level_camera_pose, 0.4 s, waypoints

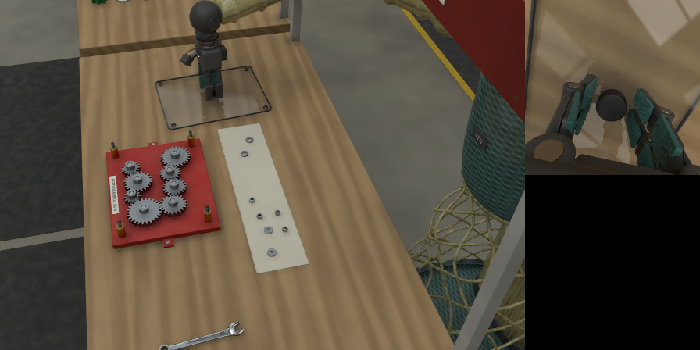R -147 1058 1420, 1 100 0, -34 1 94, 50. Base. Camera 1090, 0 71 71, 100 0 0
R463765605501600500466501594050 B500500500

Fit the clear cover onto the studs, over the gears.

R463764605500600500466501594024
